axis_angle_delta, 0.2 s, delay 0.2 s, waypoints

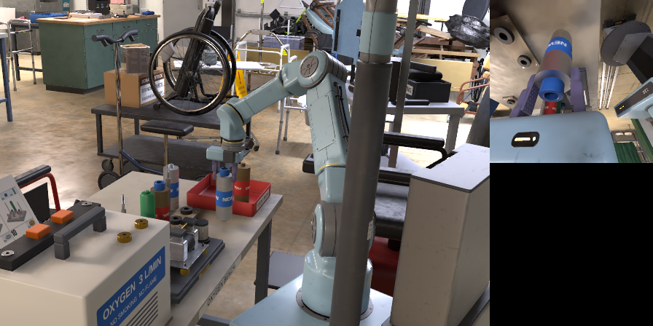R 557 -226 172, -1 0 -100, -93 -36 1, 48. Base. Camera -420 925 735, 59 -74 -32, -77 -64 4

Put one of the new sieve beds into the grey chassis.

position: -0.2 3.1 2.4; rotation: 0.97 -0.16 0.20 0.3; gripper: 3.9
base: 0.0 0.0 0.0
